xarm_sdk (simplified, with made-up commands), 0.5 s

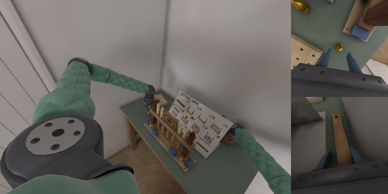R 938 192 31, 13 76 -64, 99 -10 8, 56. L 666 634 84, -1 0 -100, -100 -5 0, 48. Base. Camera 123 72 838, 52 59 -62, 74 -67 0
right.set_servo_cartesian([937.6, 192.1, 30.5, 173.2, -49.9, 89.3])
right.set_gripper_position(435)
left.set_servo_cartesian([666.3, 634.5, 83.6, 179.7, 0.1, -87.2])
left.set_gripper_position(372)
base.move(0.0, 0.0, 0.0)

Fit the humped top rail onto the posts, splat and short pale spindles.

right.set_servo_cartesian([933.7, 192.8, 27.1, 180.3, -50.3, 83.8])
right.set_gripper_position(125)
left.set_servo_cartesian([666.4, 634.7, 83.2, 179.7, 0.1, -87.2])
base.move(0.0, -0.1, 0.0)
